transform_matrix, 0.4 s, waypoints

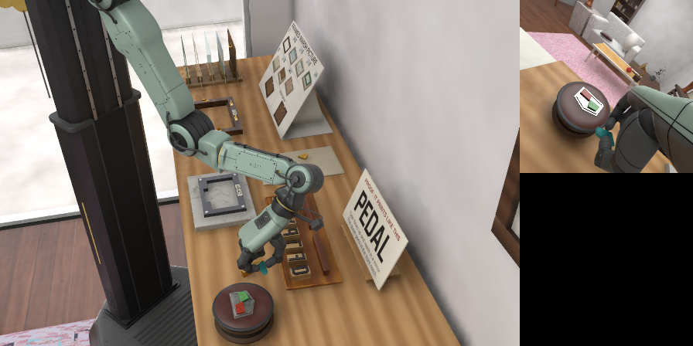R 579 -61 937, 0 0 -100, -50 -87 0, 6, tips 22 38 129, 24 72 131, 8 54 76, -14 51 67. Base. Camera 1246 -785 1979, -54 59 -60, 76 65 -4
matrix: 0.868 -0.497 -0.004 0.579 -0.497 -0.868 0.002 -0.061 -0.004 0.000 -1.000 0.937; gripper: 0.006; thumb: 0.022 0.038 0.129; index: 0.024 0.072 0.131; middle: 0.008 0.054 0.076; ring: -0.014 0.051 0.067
base: 0.000 0.000 0.000

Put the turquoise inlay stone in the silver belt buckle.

matrix: 0.701 -0.713 -0.002 0.604 -0.713 -0.701 0.000 -0.133 -0.001 0.002 -1.000 0.929; gripper: 0.000; thumb: 0.022 0.044 0.126; index: 0.025 0.067 0.127; ring: -0.014 0.051 0.068
